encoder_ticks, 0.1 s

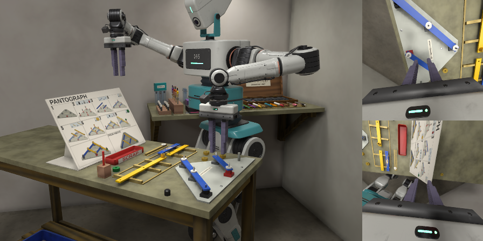R joints 119 35 -95 87 -67 103 29, 469 -180 338, 0 0 -100, 42 -91 0, 31. L joints 105 87 -116 122 -95 81 61, 341 399 87, 0 0 -100, 44 -90 0, 31. Torso joints 319. Base. Camera 1026 1241 435, -52 -83 -22, -84 54 -2
3403,2449,971,3040,1290,3219,2373,31,3248,3038,733,3431,968,2969,2741,31,319,0,0,2048

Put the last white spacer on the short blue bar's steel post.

3402,2450,970,3042,1289,3217,2374,31,3282,2947,682,3481,973,2942,2866,34,320,0,0,2048
